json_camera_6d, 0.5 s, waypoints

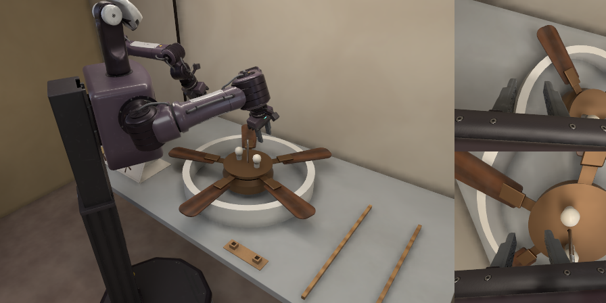R 152 -65 1446, 23 69 69, -67 63 -40, 43. L -96 -222 1607, 47 52 72, 78 15 -61, 41. Base. Camera 944, -4 -85 -53
{"right": {"position": [0.152, -0.065, 1.446], "rotation": [0.705, 0.368, -0.606, -0.669, 0.628, -0.397], "gripper": 0.043}, "left": {"position": [-0.096, -0.222, 1.607], "rotation": [0.421, -0.843, 0.336, 0.778, 0.146, -0.611], "gripper": 0.041}, "base": [0.000, 0.000, 0.000]}

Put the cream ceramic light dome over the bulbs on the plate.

{"right": {"position": [0.162, -0.079, 1.454], "rotation": [0.707, 0.376, -0.599, -0.643, 0.694, -0.324], "gripper": 0.043}, "left": {"position": [-0.096, -0.222, 1.607], "rotation": [0.421, -0.843, 0.335, 0.778, 0.146, -0.611], "gripper": 0.041}, "base": [0.000, 0.001, -0.001]}
